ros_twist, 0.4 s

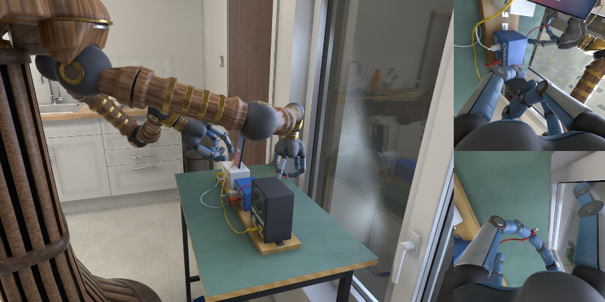R 819 -280 857, 1 4 -100, 33 -94 -3, 3, tips 0 -10 162, 116 0 177, 0 12 162, -118 0 176. L 519 -234 1014, 65 -49 -58, 73 62 30, 0, tips 0 -32 117, 23 1 179, 0 7 153, -22 0 179. Base. Camera -67 -1021 1369, 57 75 -33, 80 -60 0

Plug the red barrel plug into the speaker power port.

right_twist: {linear: {x: -0.120, y: -0.083, z: 0.194}, angular: {x: 0.31, y: -0.22, z: -0.10}}
right_gripper: {position: 0.000}
right_thumb: {thumb_x: 0.000, thumb_y: 0.000, thumb_z: 0.000}
right_index: {index_x: 0.000, index_y: 0.000, index_z: 0.000}
right_middle: {middle_x: 0.000, middle_y: 0.000, middle_z: 0.000}
right_ring: {ring_x: 0.000, ring_y: 0.000, ring_z: 0.000}
left_twist: {linear: {x: 0.000, y: -0.002, z: 0.001}, angular: {x: 0.00, y: 0.00, z: 0.00}}
left_gripper: {position: 0.000}
left_thumb: {thumb_x: 0.000, thumb_y: -0.001, thumb_z: 0.003}
left_index: {index_x: 0.000, index_y: 0.000, index_z: 0.000}
left_middle: {middle_x: 0.000, middle_y: 0.000, middle_z: 0.000}
left_ring: {ring_x: 0.000, ring_y: 0.000, ring_z: 0.000}
cmd_vel: {linear: {x: 0.000, y: 0.000}, angular: {z: 0.000}}
